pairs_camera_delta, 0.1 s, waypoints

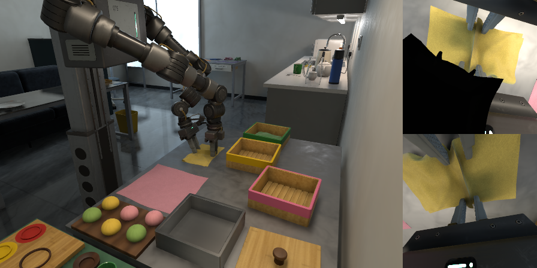R 59 88 1200, 1 93 37, 41 -35 84, 19. L -25 73 1234, 37 91 19, -42 34 -84, 26. Base. Camera 548, -1 -93 -38

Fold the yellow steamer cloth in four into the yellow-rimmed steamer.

R: position x=+0 y=+3 z=+0 rotation rx=+0.3 ry=+0.1 rz=+0.1 grip=-1 | L: position x=+2 y=+4 z=+2 rotation rx=+0.3 ry=-0.7 rz=+0.1 grip=-8 | base forward=+0 left=+0 turn_left=+0.1
